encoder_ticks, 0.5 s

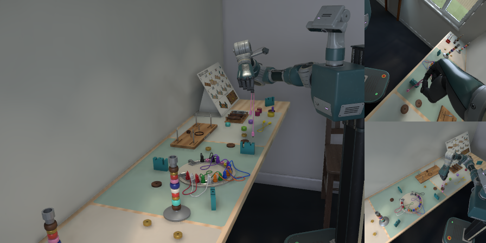R joints 65 67 -32 124 117 -89 -8, 358 -156 270, -13 5 -99, 33 94 1, 0, tips 18 40 107, 19 50 108, 7 46 63, -11 43 55, -22 42 50. Torso joints 625. Base. Camera 937 1401 699, -15 -94 -32, -98 18 -6
2785,2808,1686,3463,3381,1040,1961,0,18,40,107,19,50,108,7,46,63,-11,43,55,-22,42,50,625,0,0,2048

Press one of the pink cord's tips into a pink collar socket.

2891,2606,1544,3459,3132,1075,2286,0,22,65,87,25,27,86,7,46,62,-11,43,55,-22,42,51,625,0,0,2048
